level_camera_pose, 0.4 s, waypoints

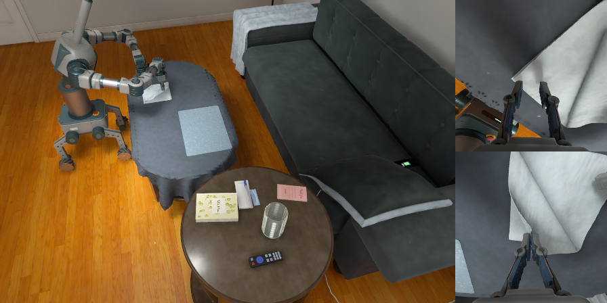R -466 1446 1877, 0 100 1, -43 -1 90, 2. L -623 1481 1964, 0 100 0, 87 0 -50, 32. Base. Camera 1521, 1 75 66, 100 -1 0
R384862719500600501457499590002 L344870741500600500587500450032 B500500500

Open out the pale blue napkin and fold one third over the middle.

R383862719500600501457499590000 L345870741500600499587500450032
